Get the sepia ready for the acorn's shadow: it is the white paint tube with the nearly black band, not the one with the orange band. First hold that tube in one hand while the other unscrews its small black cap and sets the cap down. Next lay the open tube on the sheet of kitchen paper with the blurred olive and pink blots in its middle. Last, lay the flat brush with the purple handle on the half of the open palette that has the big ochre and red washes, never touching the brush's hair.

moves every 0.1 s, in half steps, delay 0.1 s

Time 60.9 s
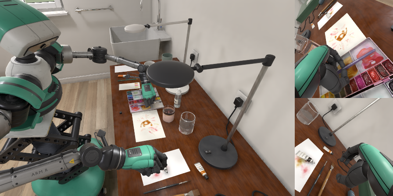C540 R503630311542590489586465538033t515523624i523570625m506571625r491540566l479539559e388579269 L493665425500600500477500597000t517463606i519445608m507455565r490457558l478459552e418610489

hold
Lt501498499i501503499
Lt500499500i500501500
Lt500501500i500499500
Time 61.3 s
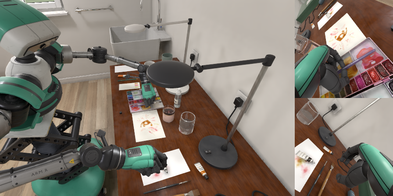C540 R503630311542590489586465538033t515523624i523570625m506571625r491540566l479539559e388579269 L493665425500600500477500597000t518464606i519445608m507455565r490457558l478459552e418610489

Lt500501500i500498500
Lt500502500i500498500
Lt500503501i499497500
Lt500506500i499493500m500500501r500501501l500501501
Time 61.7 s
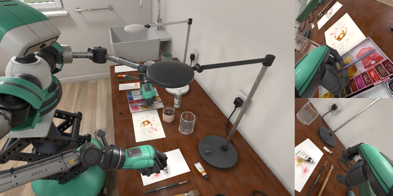C540 R503630311542590489586465538033t515523624i523570625m506571625r491540566l479539559e388579269 L493665425500600500477500597002t518466606i519443608m507455565r490457558l478459552e418610489

Lm500501505r500500502l500501504
Lt500503500m500501507r501503504
Lr501503504l500500503
L500498500i500499500m500500504r500502504
